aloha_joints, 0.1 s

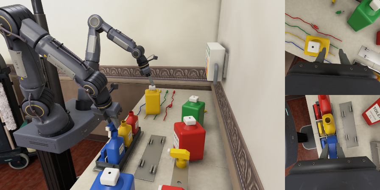R joints -22 16 -24 119 10 44 -92, 385 -155 213, 5 35 -94, 99 -11 1, 23. L joints -19 7 -31 115 -31 36 27, 437 342 253, 35 13 -93, 35 -94 0, 43. Torso joints 583. Base. Camera 707 -747 593, -28 89 -35, 96 28 -4
[-0.328, 0.124, -0.548, 2.005, -0.542, 0.630, 0.474, 0.39, -0.382, 0.277, -0.413, 2.071, 0.169, 0.773, -1.603, 0.21, 0.583, 0.000, 0.000, 0.000]

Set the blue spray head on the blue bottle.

[-0.328, 0.124, -0.548, 2.005, -0.542, 0.630, 0.475, 0.39, -0.294, 0.279, -0.383, 2.074, 0.275, 0.778, -1.737, 0.00, 0.583, 0.000, 0.000, 0.000]
